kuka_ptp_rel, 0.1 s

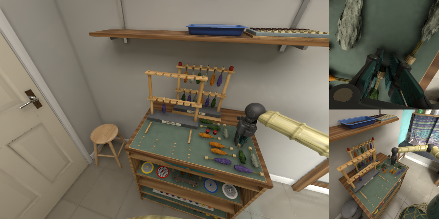R joints 77 58 99 105 83 90 50, 725 -315 28, 0 0 -100, -5 -100 0, 16. Torso joints 646. Camera 135 18 649, 78 17 -60, 21 -98 0

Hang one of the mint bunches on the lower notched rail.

PTP_REL {A1 0.04, A2 0.06, A3 0.01, A4 0.04, A5 0.07, A6 0.03, A7 -0.01}
GRIP(12.8)
